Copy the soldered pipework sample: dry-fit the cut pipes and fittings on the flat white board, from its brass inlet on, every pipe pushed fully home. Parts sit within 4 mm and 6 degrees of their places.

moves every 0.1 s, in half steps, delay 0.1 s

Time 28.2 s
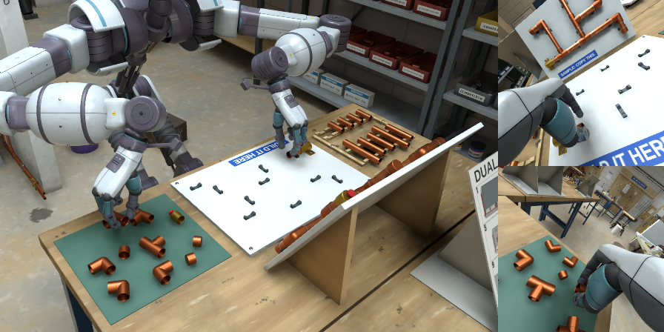C535 R435681458500600499436500423009t521536653i524576655m509555580e338633494 L537686546501600500431500572013t521466653i523418655m509446593e583639663

R585486570498470506500e564468478 L570464536500466500500e503482534
R587492571498468506500t503517495m500501499e569452480 L577480539500462500500e501488535
R585496573499468504500e572434483 L578492541500462500500e500494537
R585498573499468504500e579422488 L580494542501462498500e500496534
R585498573500468506500e585414493 L577498542501462498500e500498531
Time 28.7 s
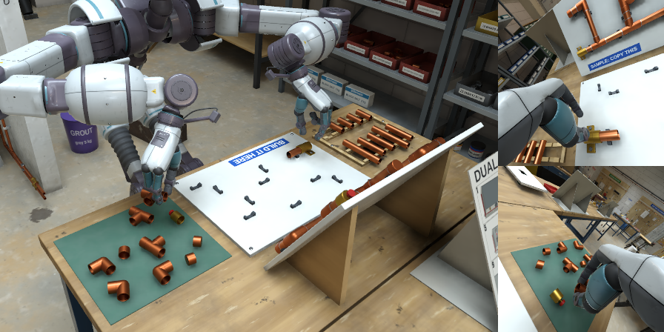C535 R457679477496600496461495408010t522536653i524576655m509556579e355621489 L556679556500600500412500547014t521466653i523418655m509446593e583634672

R584498571500468506500e589426497 L577500542501460498500e501498533
R584498571500470506500e588454499 L578502541501460498500e499500528
R584500571502470504500e589476497 L580500539501460498500e501500527
R587500571502468504500e589486500 L578500541501462498500e499500523
R587500571500468506500e591488504 L578502541501462498500e499500526
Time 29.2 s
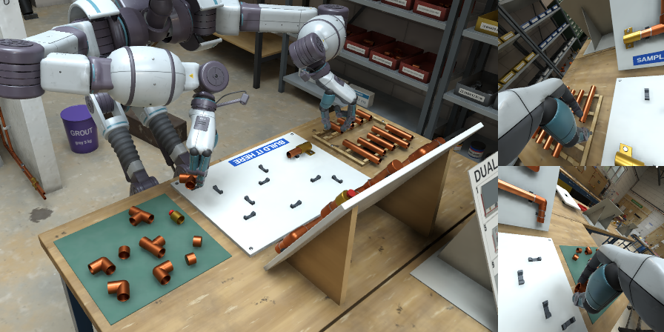C535 R479678496492599494489493401010t522536653i524576655m509556579e378606488 L577678567500600500401500512014t521466653i523418655m509446593e583634681

R585500573500468506500e591488507 L578500541501462498500e499500520
R585500573500468506500e587488511 L578500541501460498500e498500514
R584500571500468506500e592488515 L578500541501460498500e500500513
R584500571500468506500e589490518 L578502541501462498500e500500513
R585498573503468505500e587492521 L578502541500462497500e499500510
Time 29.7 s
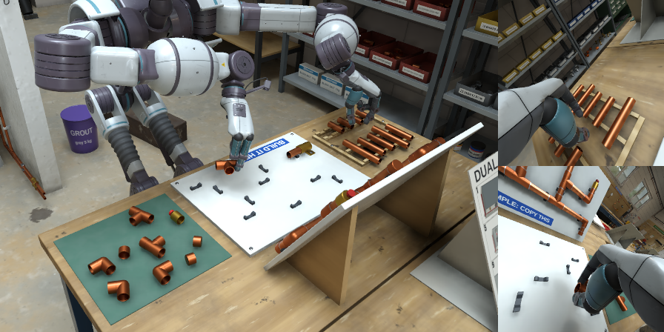C535 R501679515488599490519493402010t522536653i524576655m509556579e404602490 L598678577500600501403500477014t521466653i523418655m509446593e583634686

R585498573503470505500e584494525 L578502541500462497500e499502507
R585500570503470505500e584496527 L578502541500462500500e500498503
R585504570502468507500e583498532 L577504542500462500500e500482500
R585510570502468507500e582502533 L573508538501464498500e500482500
R581516569503470505500e576508534 L567510536500466497500e501492493
